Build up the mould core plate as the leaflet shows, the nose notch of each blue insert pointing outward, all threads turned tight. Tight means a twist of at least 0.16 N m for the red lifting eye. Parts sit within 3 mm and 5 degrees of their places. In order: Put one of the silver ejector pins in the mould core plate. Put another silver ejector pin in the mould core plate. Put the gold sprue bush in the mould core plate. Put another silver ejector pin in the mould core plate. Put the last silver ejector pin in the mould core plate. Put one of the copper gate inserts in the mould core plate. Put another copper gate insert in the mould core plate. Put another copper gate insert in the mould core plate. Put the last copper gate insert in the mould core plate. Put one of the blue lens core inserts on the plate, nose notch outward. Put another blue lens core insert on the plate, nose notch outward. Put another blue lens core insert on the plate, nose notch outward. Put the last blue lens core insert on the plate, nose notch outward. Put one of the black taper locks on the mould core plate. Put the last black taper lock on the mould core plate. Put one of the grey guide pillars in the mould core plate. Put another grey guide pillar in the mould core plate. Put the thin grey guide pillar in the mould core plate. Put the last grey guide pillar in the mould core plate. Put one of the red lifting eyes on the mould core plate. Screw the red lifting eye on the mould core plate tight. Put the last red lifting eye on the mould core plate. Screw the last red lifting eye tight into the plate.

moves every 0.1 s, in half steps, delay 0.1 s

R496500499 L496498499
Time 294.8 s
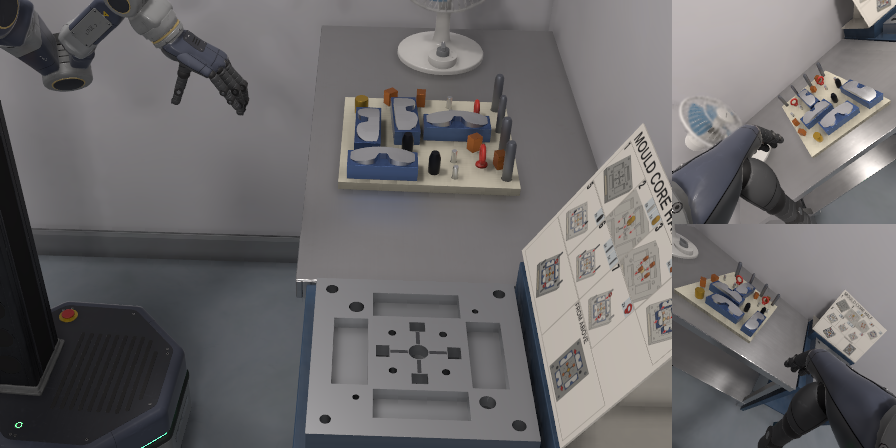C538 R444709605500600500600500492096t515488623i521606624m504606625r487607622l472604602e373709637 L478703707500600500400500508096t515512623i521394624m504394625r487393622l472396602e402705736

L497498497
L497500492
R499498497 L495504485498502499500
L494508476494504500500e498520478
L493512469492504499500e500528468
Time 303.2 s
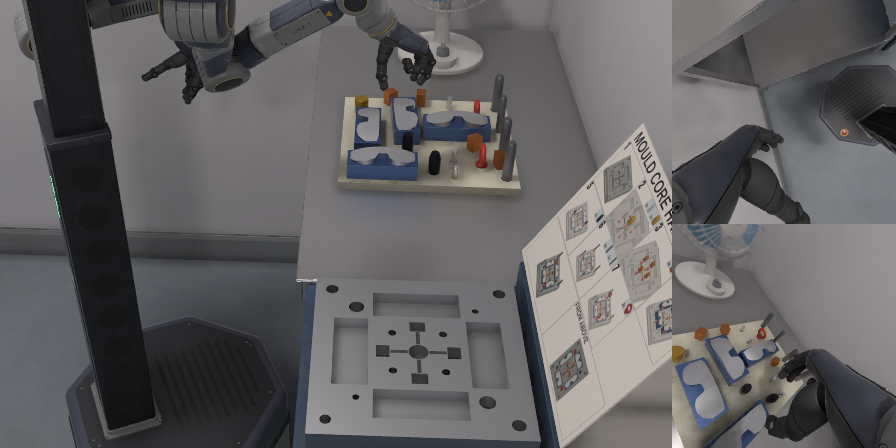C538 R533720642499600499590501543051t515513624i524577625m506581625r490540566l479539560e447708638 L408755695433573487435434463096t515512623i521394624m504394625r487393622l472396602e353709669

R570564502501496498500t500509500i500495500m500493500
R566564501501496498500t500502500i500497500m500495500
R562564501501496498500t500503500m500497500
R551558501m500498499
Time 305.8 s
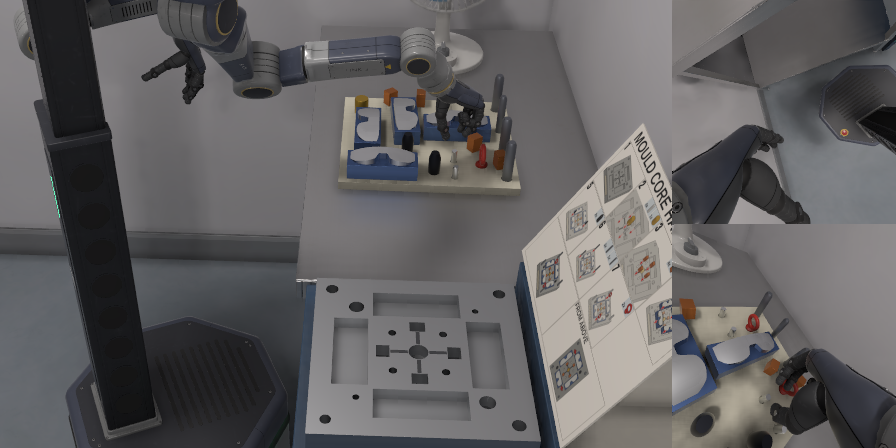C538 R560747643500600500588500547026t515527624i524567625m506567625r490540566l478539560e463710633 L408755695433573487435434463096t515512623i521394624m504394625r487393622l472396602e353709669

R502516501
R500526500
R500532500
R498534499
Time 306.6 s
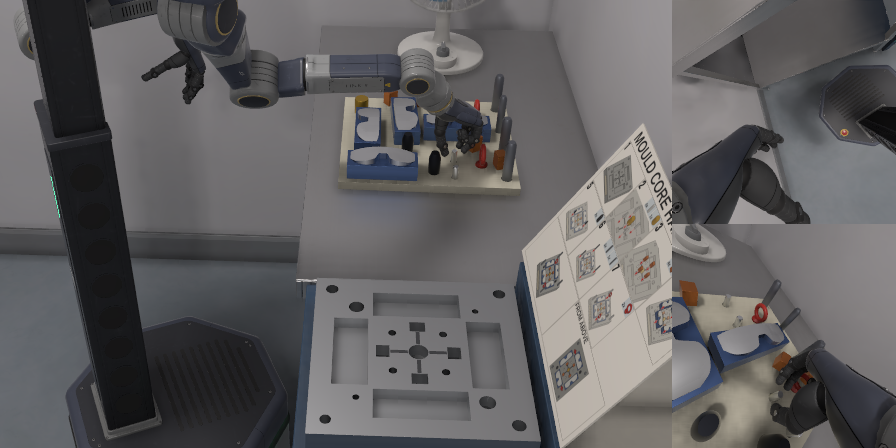C538 R560758644500600500588500548026t515526624i524567625m506567625r490540566l478539560e462713630 L408755695433573487435434463096t515512623i521394624m504394625r487393622l472396602e353709669

hold
hold
Rt500504500i500495500m500495500
hold
Rt500504500i500495500m500495500
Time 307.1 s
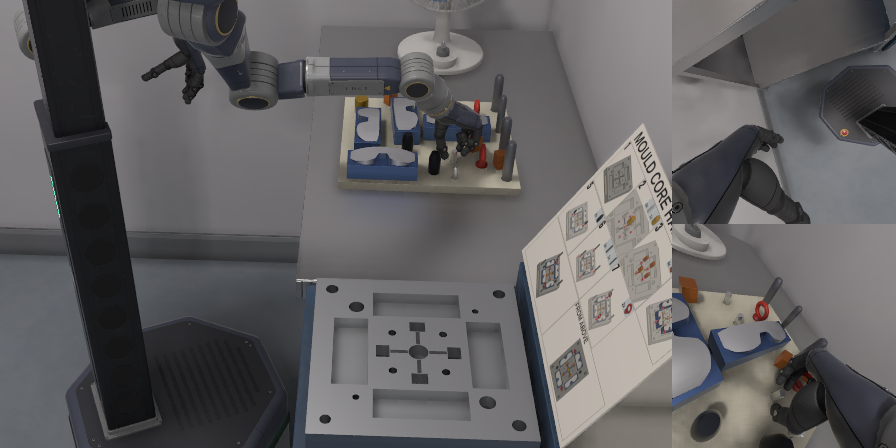C538 R560759644500600500588500548024t515527624i524566625m506566625r490540566l478539560e462713630 L408755695433573487435434463096t515512623i521394624m504394625r487393622l472396602e353709669

Rt500504500i500495500m500495500
Ri500495500m500495500
Rt500503500i500494500m500495500
Rt500503500i500494500m500495500
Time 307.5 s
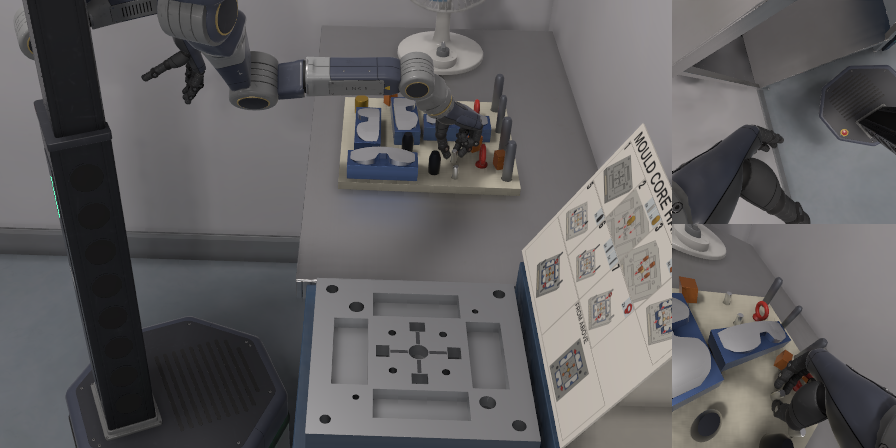C538 R560759644500600500588500548012t515532624i524559626m506559625r490540566l478539560e462713630 L408755695433573487435434463096t515512623i521394624m504394625r487393622l472396602e353709669

Rt500504500i500494500m500495500
Ri499494500m500495500
Rt500502499i499498499m500499499
Rt501508498i498496498m499497498r500500499l500500498
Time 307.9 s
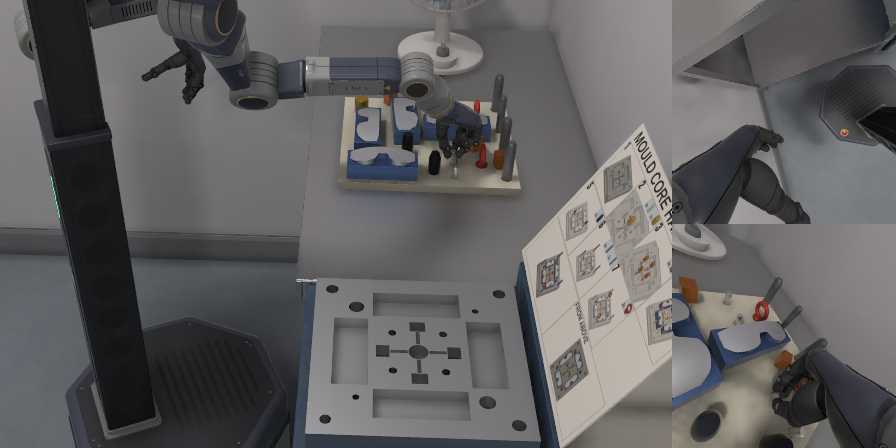C538 R560759644501600500588499548005t515534625i525554626m507555626r490540566l478539560e462713630 L408755695433573487435434463096t515512623i521394624m504394625r487393622l472396602e353709669

Rt501513495i498494496m499495496r500500497l501500497
R499492497t502513496i499497498e501494507
R499476497t502510497m500497499r500500497l501501497e504490512
R497456490500502500500t501507498i499496498m500496498r500500497e504488512
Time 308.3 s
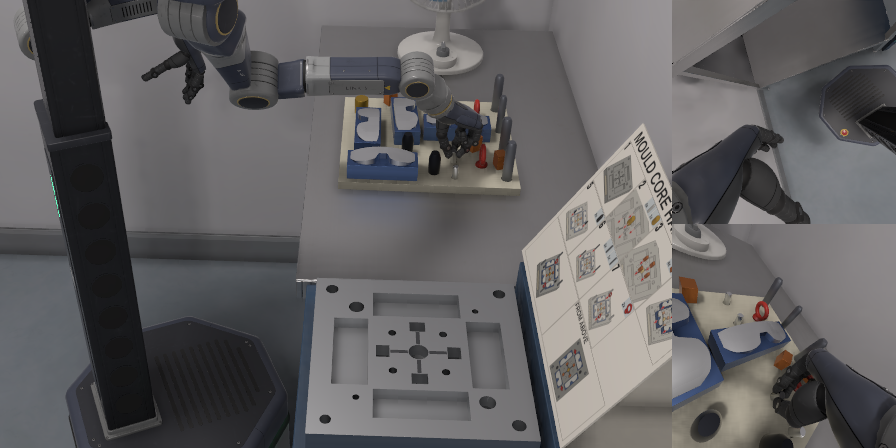C538 R560759644500600500588500548003t515536624i524553626m506554625r490540563l479539557e462713630 L408755695433573487435434463096t515512623i521394624m504394625r487393622l472396602e353709669

R496442479500506500500l501501498
R491436458500512500500r500500497l500500498
R489438431500518500500
R486450410500524500500t500508498i499495498r500501497l500500498
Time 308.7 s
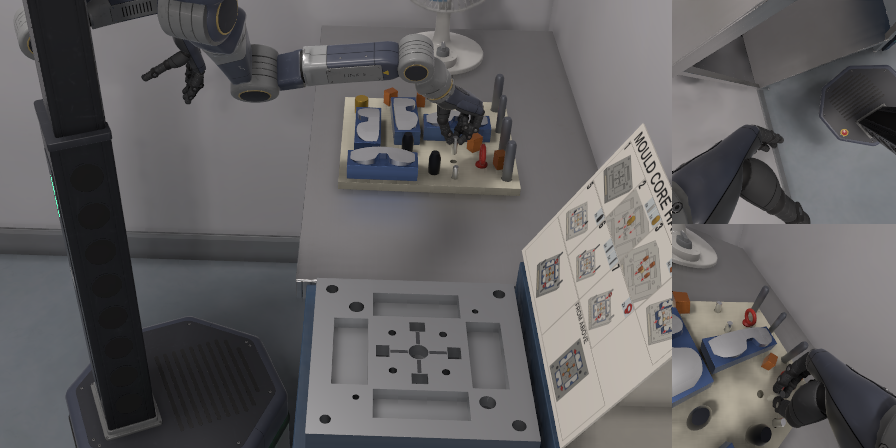C538 R559747638501600500590499543003t515536624i524554626m506555625r490540561l479540555e462711632 L408755695433573487435434463096t515512623i521394624m504394625r487393622l472396602e353709669

R485470397500530500500t500509497i499494498m500495498l500501498e501502496
R483486392500530500500t500511496i498494497m500494497r500501498e502504494
R483494392500530500500i498494497r500501498e504508489
R483496392500530500500t500512496i498493497m499492497l500501499e510510487
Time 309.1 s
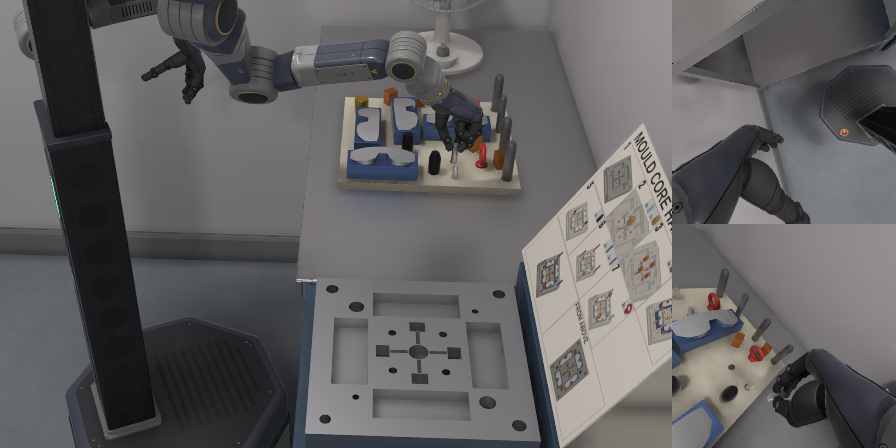C538 R556740617501600500597499524003t515536624i524553625m506555625r490541558l478541552e462712631 L408755695433573487435434463096t515512623i521394624m504394625r487393622l472396602e353709669

R483498392500530500500r499501499e514508486
R483498392498532499500r499501499e517506485
R483496392498532499500e523502486
R483498392498530499500
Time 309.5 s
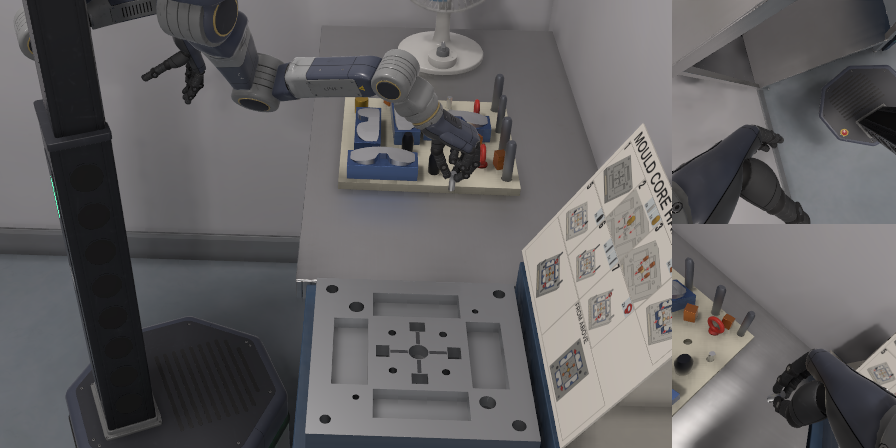C538 R553739593502600500600498500002t515536623i524552625m505554625r490542556l478542551e465714628 L408755695433573487435434463096t515512623i521394624m504394625r487393622l472396602e353709669

R483498392498530499500
R483498392500530500500
R483498392500530500500e545492479
R482496394498532499500e548490478
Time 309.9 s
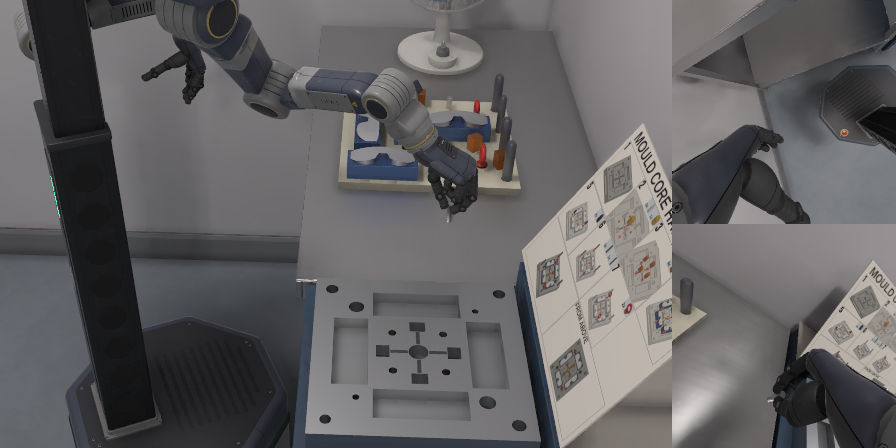C538 R550739569502600499597498476002t515536623i524552625m505554625r490542556l478542551e472714624 L408755695433573487435434463096t515512623i521394624m504394625r487393622l472396602e353709669

R482496394498532499500e548492472
R482498394499530497500e549490464
R482500394499530497500
R482502394500530500500
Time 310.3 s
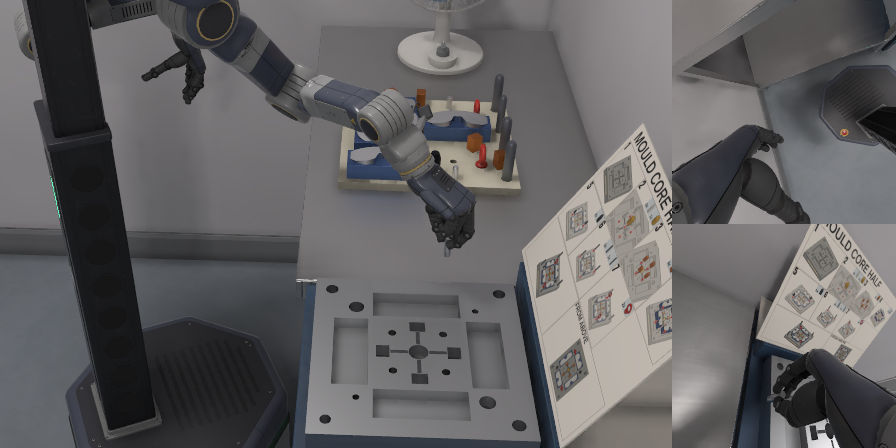C538 R547739545502600499589498454002t515536623i524552625m505554625r490542556l478542551e483712617 L408755695433573487435434463096t515512623i521394624m504394625r487393622l472396602e353709669

R482506394500530500500
R484510401499528497500
R487514415499524497500e531488461
R489518437498520499500e523490470
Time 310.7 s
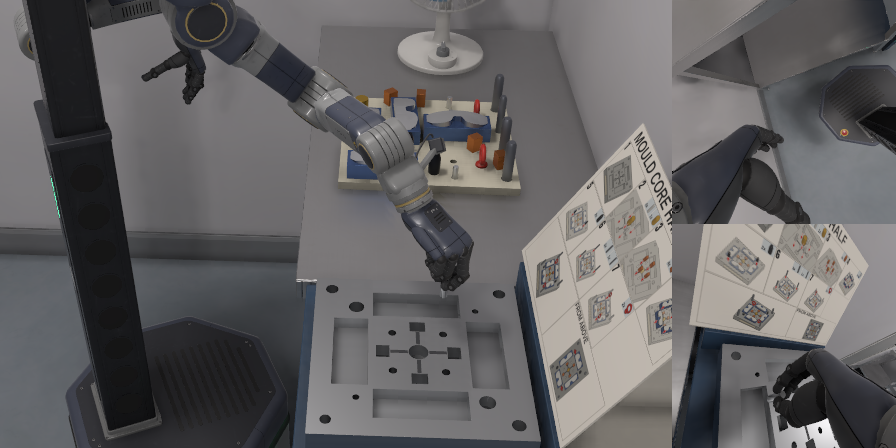C538 R543741522502600499576498435002t515536623i524552625m505554625r490542556l478542551e494709606 L408755695433573487435434463096t515512623i521394624m504394625r487393622l472396602e353709669

R490520460498514499500e510498480
R494514478
R497506492498502499500
Ri498495498r500501500
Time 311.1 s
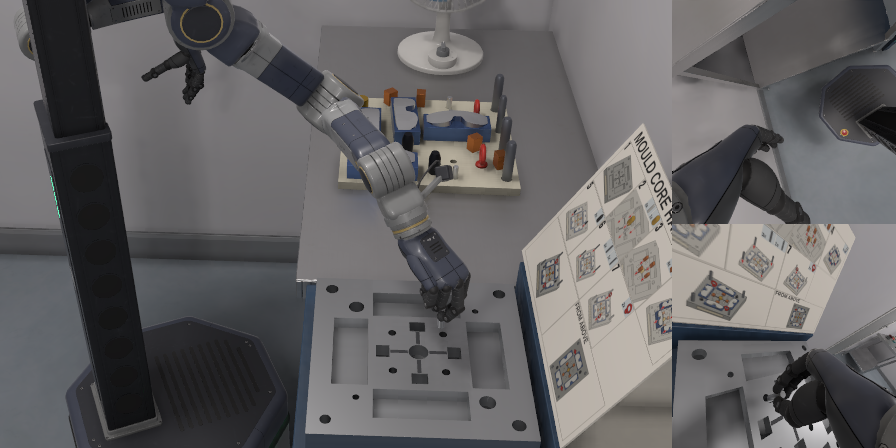C538 R542745511502600498569497428002t515536623i524552625m505554625r490542556l478542551e497708601 L408755695433573487435434463096t515512623i521394624m504394625r487393622l472396602e353709669

hold
hold
hold
hold
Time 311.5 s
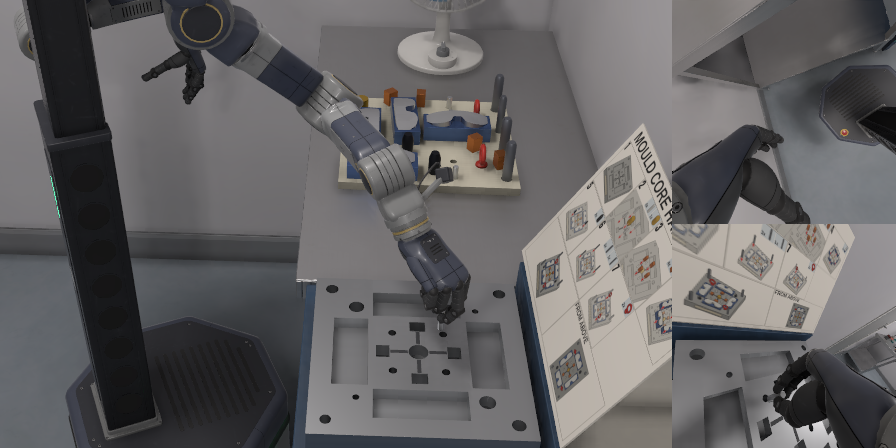C538 R542745511502600498569497427002t515536623i523552625m505554625r490543556l478542551e497708601 L408755695433573487435434463096t515512623i521394624m504394625r487393622l472396602e353709669

R497498503
Rt500512496m500492495
hold
hold
hold
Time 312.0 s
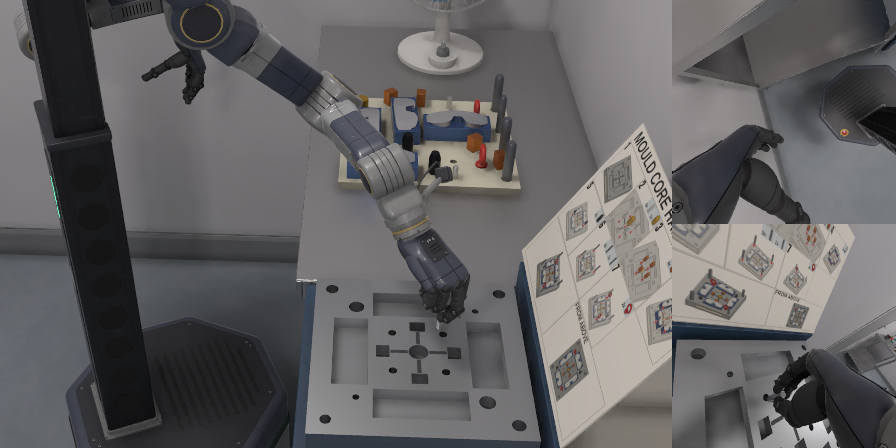C538 R542745511502600498569497427002t515536623i523552625m505554625r490543556l478542551e497708601 L408755695433573487435434463096t515512623i521394624m504394625r487393622l472396602e353709669

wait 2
R500500500
R503502499499500502500
R504504500500500504500
R504506500500500504500
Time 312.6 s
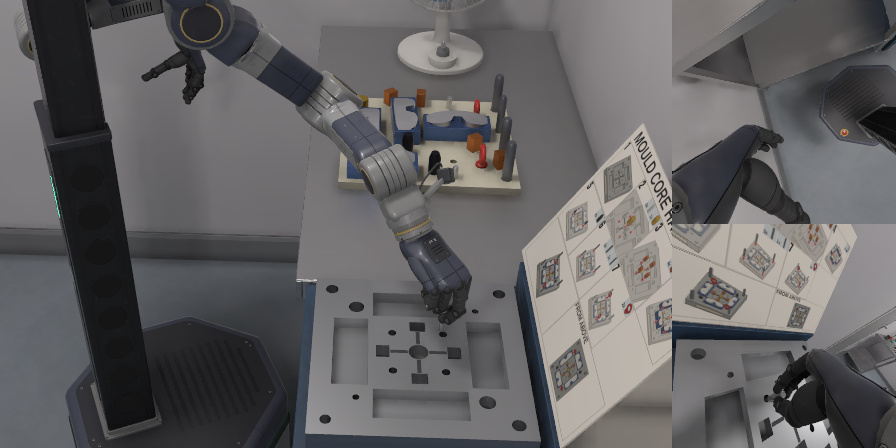C538 R543746511501600498569497427002t515536623i523552625m505554625r490543556l478542551e497708601 L408755695433573487435434463096t515512623i521394624m504394625r487393622l472396602e353709669

R504508500
R500506500499500502500
R497504501
R497504501t499511496
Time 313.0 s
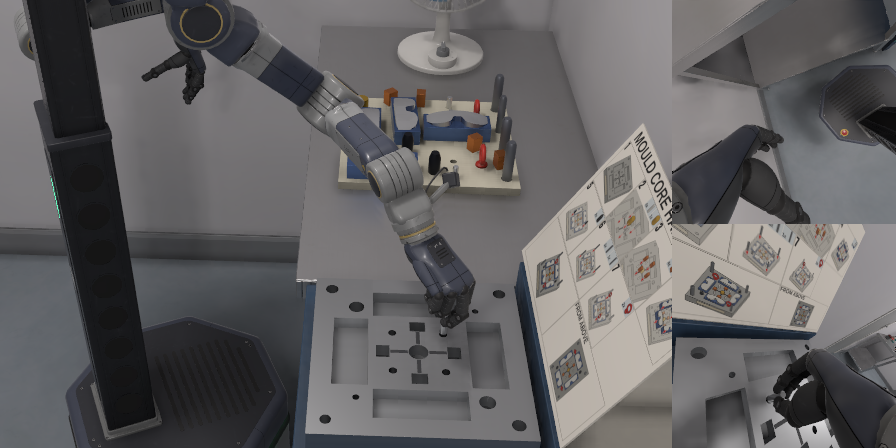C538 R543747511499600498569499427002t515536623i523552625m505554625r490543556l478542551e497708601 L408755695433573487435434463096t515512623i521394624m504394625r487393622l472396602e353709669

R498504499
R498504499
R497506501
R497508501
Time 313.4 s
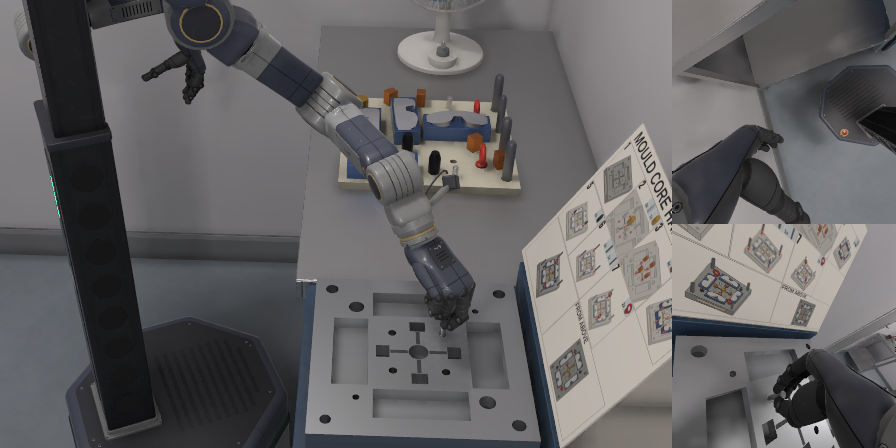C538 R544749511499600498569499427002t514536623i523552625m505554625r490543556l478542551e497708600 L408755695433573487435434463096t515512623i521394624m504394625r487393622l472396602e353709669

R497508501
R497508501
R498508499
R498508499
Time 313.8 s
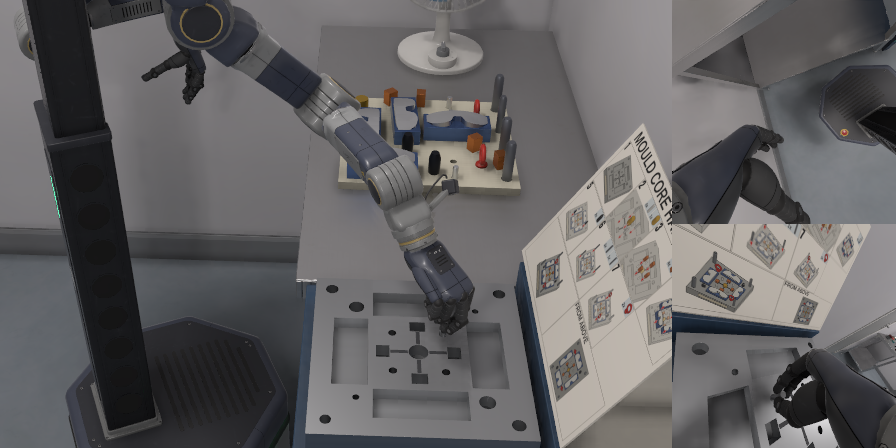C538 R544751511499600498569499427002t514536623i523552625m505554625r490543556l478542551e496709601 L408755695433573487435434463096t515512623i521394624m504394625r487393622l472396602e353709669

R496510500
R496510500
R497506501
hold
